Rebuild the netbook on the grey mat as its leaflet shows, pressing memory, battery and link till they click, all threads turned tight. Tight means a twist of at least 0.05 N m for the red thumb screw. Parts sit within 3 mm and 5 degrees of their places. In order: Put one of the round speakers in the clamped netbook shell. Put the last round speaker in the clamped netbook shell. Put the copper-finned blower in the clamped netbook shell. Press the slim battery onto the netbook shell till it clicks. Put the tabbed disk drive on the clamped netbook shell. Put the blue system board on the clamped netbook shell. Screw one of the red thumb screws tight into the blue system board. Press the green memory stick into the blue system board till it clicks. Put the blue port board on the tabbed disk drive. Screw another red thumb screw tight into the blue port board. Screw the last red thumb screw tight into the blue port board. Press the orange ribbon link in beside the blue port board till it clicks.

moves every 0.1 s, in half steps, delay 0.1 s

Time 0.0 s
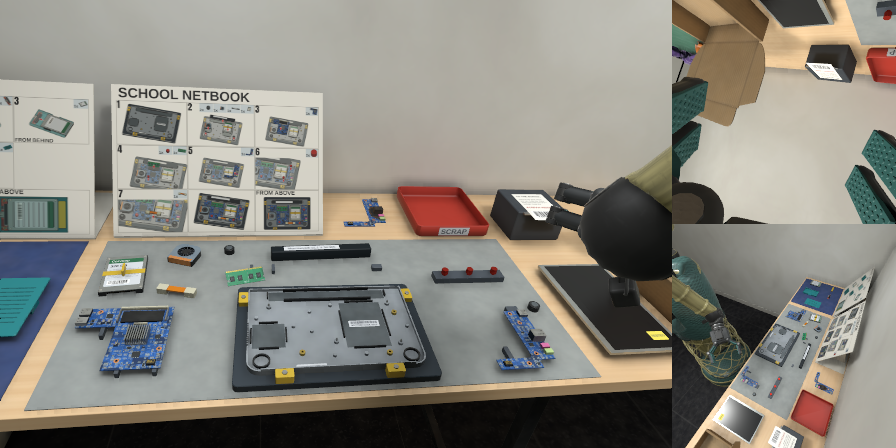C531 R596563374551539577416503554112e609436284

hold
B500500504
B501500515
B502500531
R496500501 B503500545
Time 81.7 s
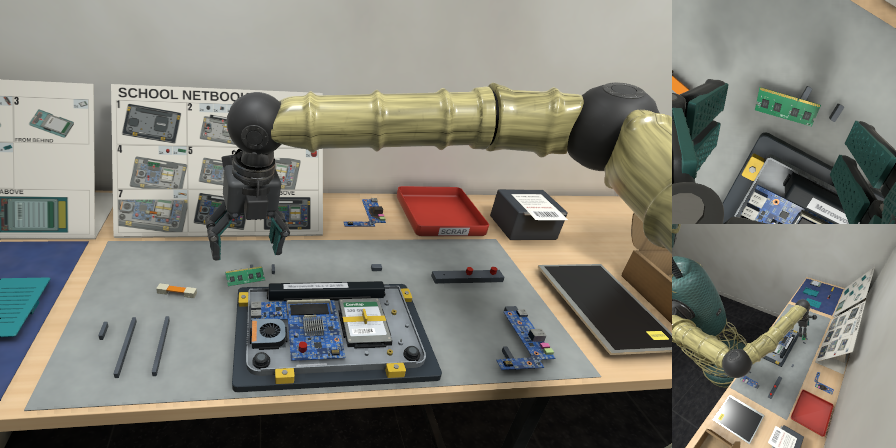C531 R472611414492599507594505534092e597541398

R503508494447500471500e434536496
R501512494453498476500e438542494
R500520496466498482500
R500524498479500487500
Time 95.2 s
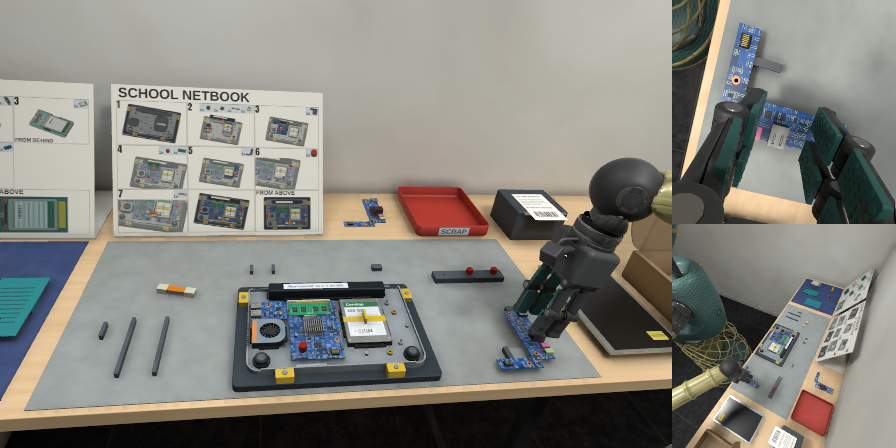C531 R593617386480598498487500599032e713553336

R500522498
R500512498500500500500
hold
hold
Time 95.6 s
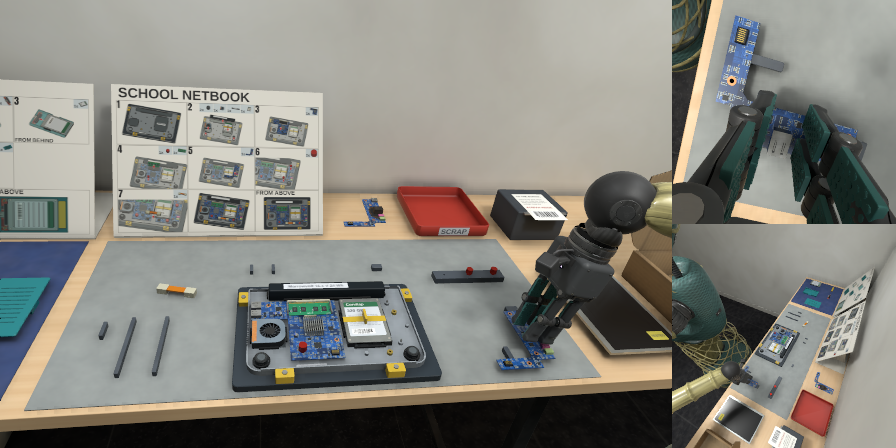C531 R593621386479598497487500599025e713553336

R500500500500500500482
hold
hold
R498498500
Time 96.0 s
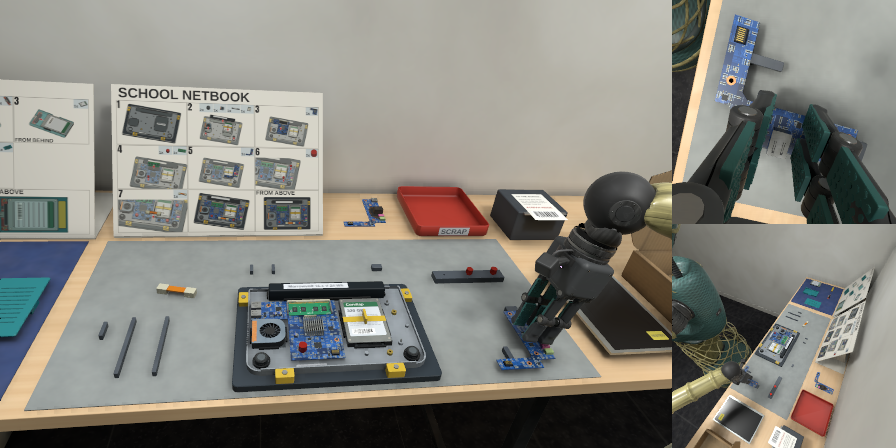C531 R593621386479598497487500599025e713554336

hold
hold
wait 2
R500486500
R498470500
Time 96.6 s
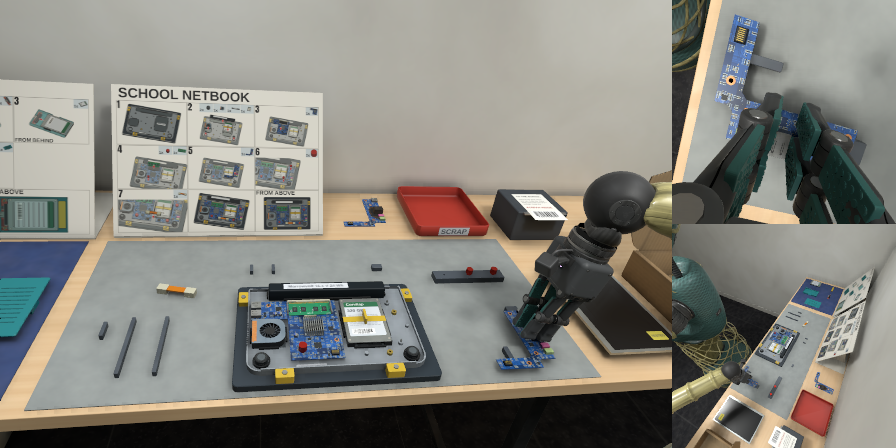C531 R593621386479598497487500599015e713553336

R496446498502500498500
R488426499506500497500
R468426500515502492500
R442438499526504487500
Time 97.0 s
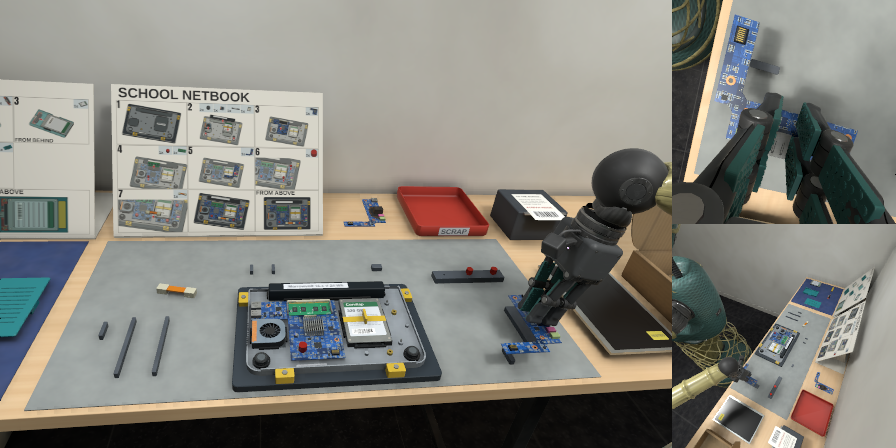C531 R592610386480598499487498599015e713551336

R415462500534504486500e431446582
R399482500538502489500e412444596
R391494499529502495500e406448595
R387498498516500502500e402454589
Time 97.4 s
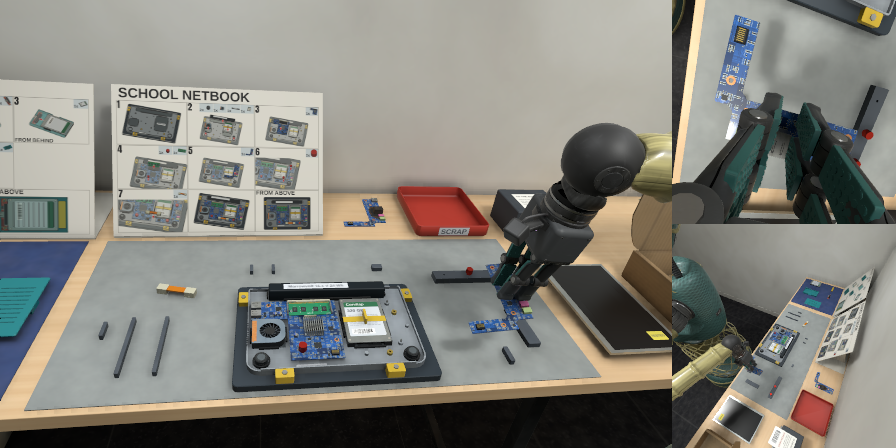C531 R575601387491597522489477597015e699540353

R387504498497498508500e404464577
R388512496483496510500e409480567
R398526495470496512500e422500557
R414540495462496511500e438518547
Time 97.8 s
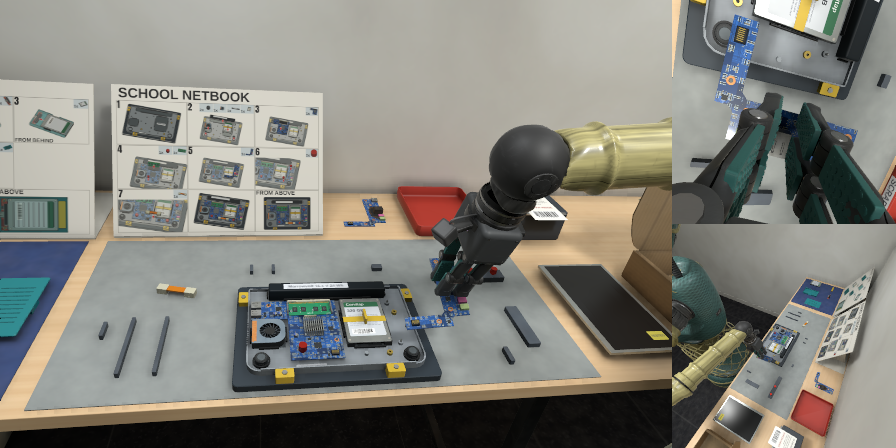C531 R551602387488596523489475596015e678532371

R444548497465496510500
R472548499475498507500
R490536501485500504500
R498522500
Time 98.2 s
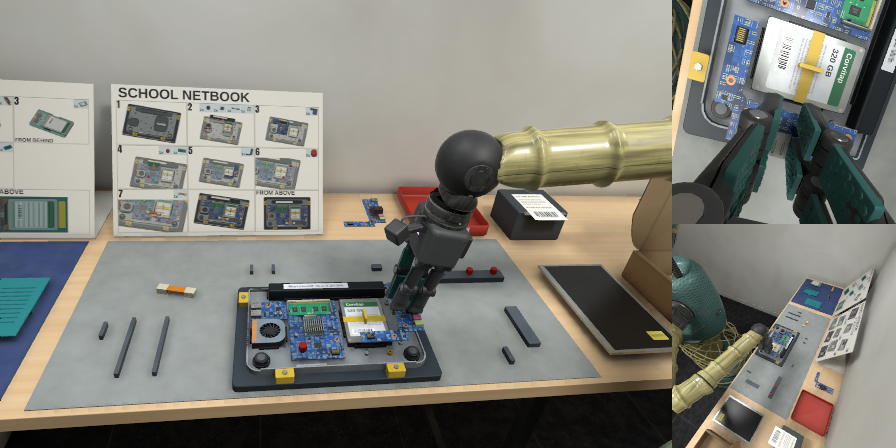C531 R538611386481598500487497599015e667536379

R500510500
hold
hold
R500500500
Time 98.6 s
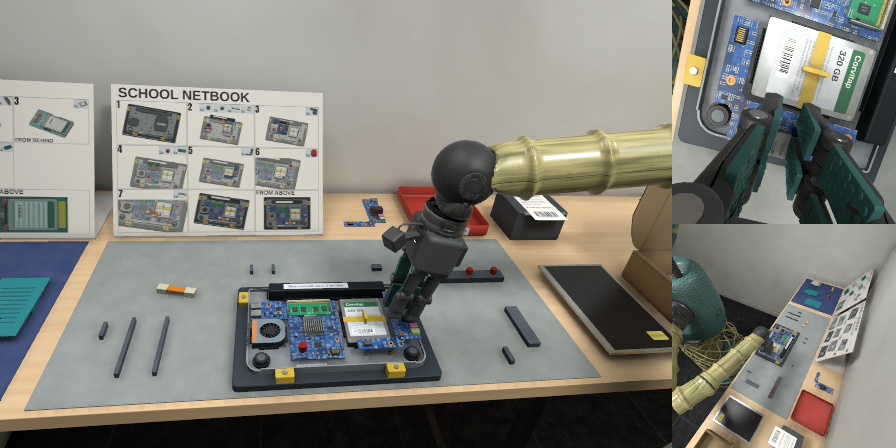C531 R538614386480598498487500599015e667537379

hold
hold
R500500500
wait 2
R500506498
R500512498
R500514500498498502500
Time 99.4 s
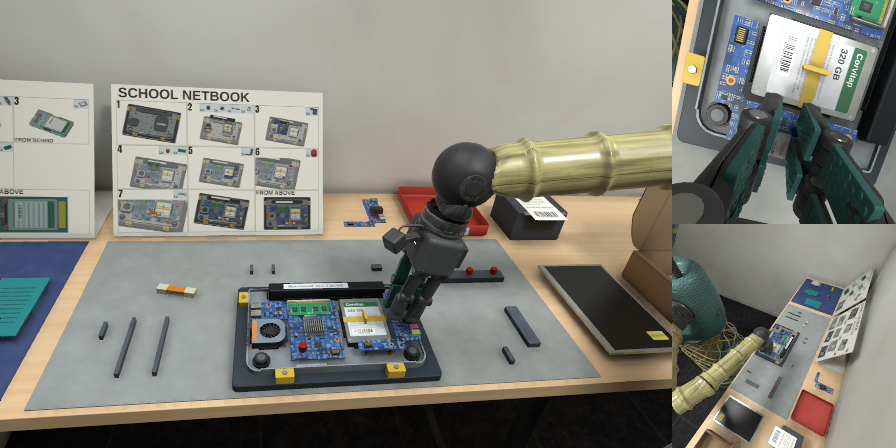C531 R538615386481598498487500599015e667538379

R500512500
R500510500500500500500
R500508498e498510502
R498504498
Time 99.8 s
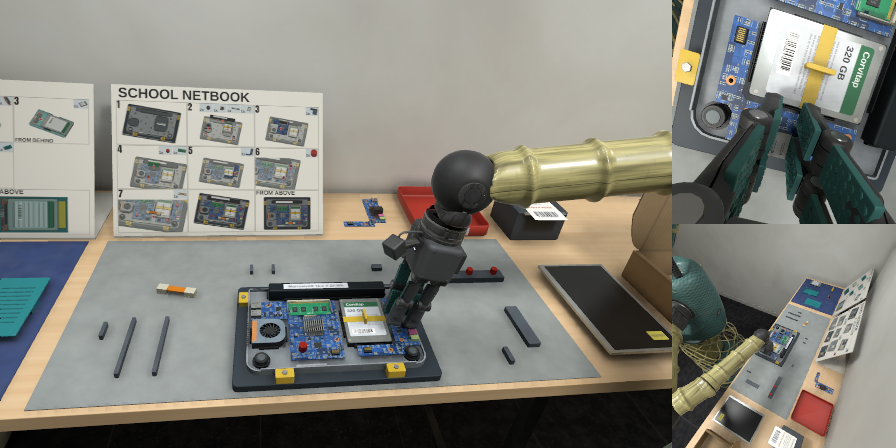C531 R538618386480598497487501599015e667539379

hold
hold
R500500500500500500510
hold
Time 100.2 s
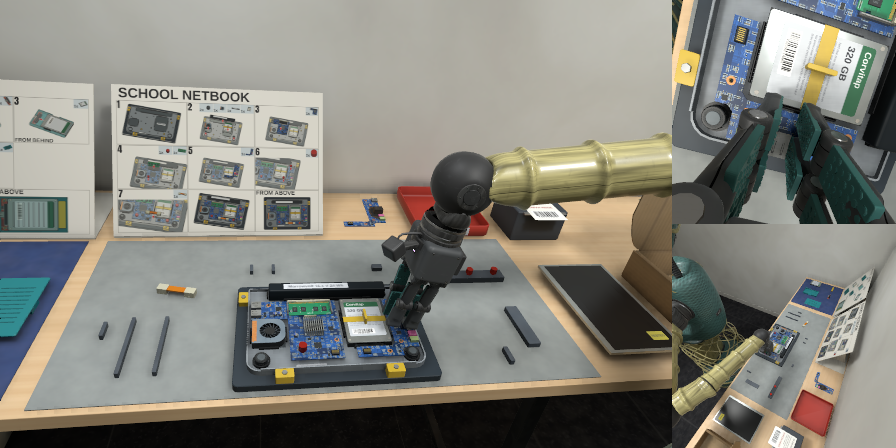C531 R538618386480598497487501599015e667540380

hold
hold
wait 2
R500490500
R500482500
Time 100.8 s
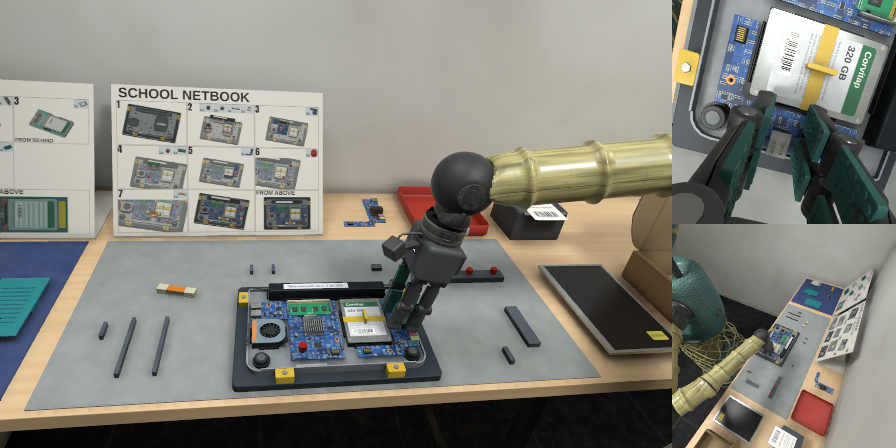C531 R538618386480598497487501599025e667540380

R502470500502500498500
R505464507506500499500
R519470525517498496500
R539480543529498492503e524488483
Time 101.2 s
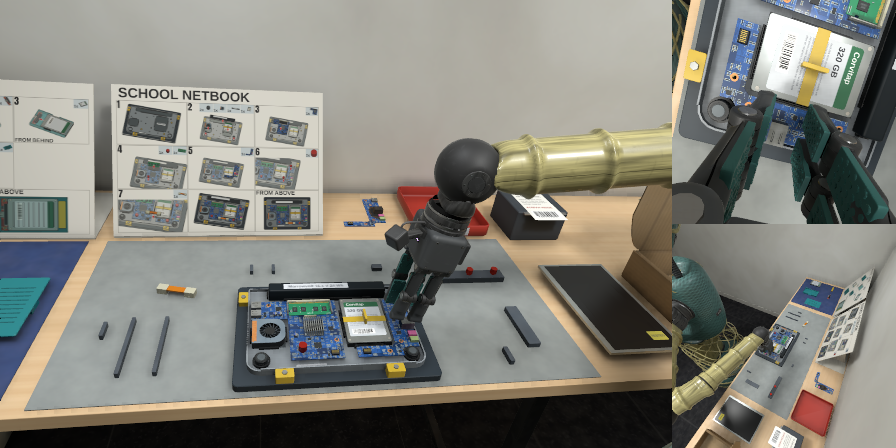C531 R539613387480598499487499599025e668537379

R557490563540496489500e537494476
R571496579544494487505e548500470
R578498586534492488500e555508464
R580500586520492488500e553514464
